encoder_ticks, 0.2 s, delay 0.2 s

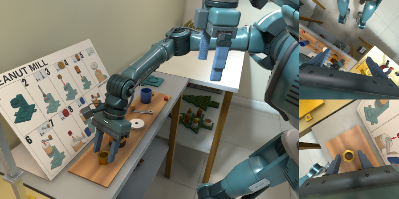R joints 82 19 -98 74 -97 57 6, 571 -21 38, 22 28 -93, 78 -62 0, 53. L joints 122 16 -85 104 -56 96 -89, 318 -3 340, 0 0 -100, -1 100 0, 110. Torso joints 349. Base. Camera 460 464 523, -3 -86 -52, -100 0 5
2976,2264,936,2893,942,2697,2112,53,3439,2229,1085,3226,1407,3136,1040,110,349,0,0,2048

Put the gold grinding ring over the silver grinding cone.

2976,2265,936,2895,942,2697,2113,9,3439,2228,1085,3226,1407,3136,1040,110,349,0,0,2048
